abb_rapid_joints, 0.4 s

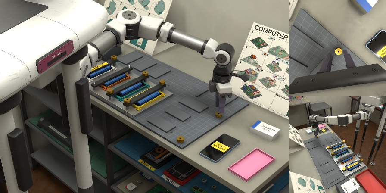R joints 0 99 103 85 80 78 -31, 673 -380 905, 0 0 -100, -79 -61 0, 35. Torso joints 671. Base. Camera -774 -891 1929, 73 42 -54, 49 -87 -2
MoveAbsJ [-0.1,99.0,103.3,85.5,79.8,77.6,-30.9], vmax, fine, tool0;
g_MoveTo 35.2;
Set_torso [671.2];
Set_base [0.0,0.0,0.0];

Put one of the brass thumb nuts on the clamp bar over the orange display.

MoveAbsJ [-0.1,98.9,103.5,85.5,79.9,77.5,-31.4], vmax, fine, tool0;
Set_base [0.2,0.0,0.0];
